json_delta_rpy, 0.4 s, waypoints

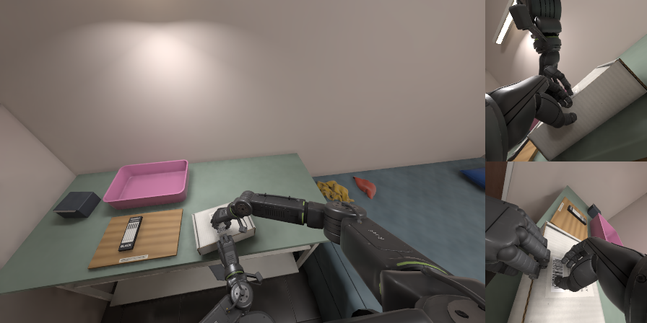R 452 27 86, 1 3 -100, 20 98 3, 26, tips 13 20 105, 17 59 105, 3 59 105, -11 59 102, -23 61 92. L 391 3 69, 66 12 -74, -73 -13 -67, 20, tips 12 -24 105, 18 -56 106, 3 -58 106, -11 -56 103, -24 -56 92. Base. Head -9 43. Camera 126 -13 757, 73 -11 -68, -15 -99 0

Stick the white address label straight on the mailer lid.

{"right": {"position": {"x": 2.0, "y": -0.3, "z": -2.0}, "rotation": {"roll": 0.0, "pitch": 0.1, "yaw": 0.9}, "thumb": {"thumb_x": -0.4, "thumb_y": -0.6, "thumb_z": 0.1}, "index": {"index_x": 0.0, "index_y": -0.6, "index_z": 0.4}, "middle": {"middle_x": 0.0, "middle_y": 0.1, "middle_z": 0.0}, "ring": {"ring_x": 0.0, "ring_y": -0.4, "ring_z": 0.0}}, "left": {"position": {"x": 0.0, "y": 0.0, "z": -2.0}, "rotation": {"roll": -0.7, "pitch": 2.3, "yaw": -0.2}, "grip": 0.06, "thumb": {"thumb_x": 0.4, "thumb_y": 0.1, "thumb_z": -0.4}, "index": {"index_x": 0.0, "index_y": 10.5, "index_z": -3.2}, "middle": {"middle_x": 0.4, "middle_y": 20.5, "middle_z": -5.2}, "ring": {"ring_x": 1.3, "ring_y": 9.3, "ring_z": -3.2}, "little": {"little_x": 0.0, "little_y": -0.1, "little_z": 0.0}}, "base": {"forward": -0.2, "left": -0.3, "turn_left": 0.0}, "head": {"pan": 0.5, "tilt": 0.1}}
